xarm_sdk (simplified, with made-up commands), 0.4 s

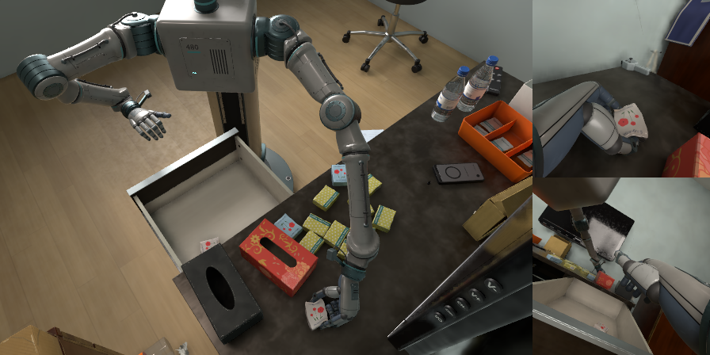R 211 -181 656, 42 66 -63, 51 40 76, 0, tips 65 96 79, 22 70 106, 5 73 112, -12 68 107, -31 62 93. L 741 350 593, 27 -65 -71, -92 -38 0, 30, tips 17 -9 122, 15 -71 123, 7 -36 86, -8 -31 77, -18 -32 69. Camera 958 257 1555, -55 -7 -83, -8 100 -3
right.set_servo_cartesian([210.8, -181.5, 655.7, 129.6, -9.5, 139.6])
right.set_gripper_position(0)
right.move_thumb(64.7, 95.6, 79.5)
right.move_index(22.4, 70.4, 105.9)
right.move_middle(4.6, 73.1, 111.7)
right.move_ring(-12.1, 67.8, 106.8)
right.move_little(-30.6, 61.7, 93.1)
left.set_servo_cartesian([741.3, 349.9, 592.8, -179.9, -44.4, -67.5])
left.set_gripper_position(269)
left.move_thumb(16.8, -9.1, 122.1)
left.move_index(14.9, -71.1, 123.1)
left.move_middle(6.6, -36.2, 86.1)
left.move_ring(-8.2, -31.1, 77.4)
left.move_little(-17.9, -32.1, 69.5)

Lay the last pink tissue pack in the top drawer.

right.set_servo_cartesian([211.0, -181.3, 655.7, 129.6, -9.5, 139.6])
right.move_thumb(64.7, 95.6, 79.4)
right.move_index(22.5, 71.1, 105.5)
right.move_middle(5.4, 73.1, 111.8)
right.move_little(-29.8, 61.2, 92.4)
left.set_servo_cartesian([740.2, 349.8, 617.9, -180.0, -44.3, -67.5])
left.set_gripper_position(119)
left.move_thumb(15.0, -11.9, 121.7)
left.move_index(15.7, -64.5, 122.2)
left.move_middle(6.6, -35.6, 84.9)
left.move_ring(-8.2, -30.5, 75.5)
left.move_little(-17.4, -32.2, 69.2)
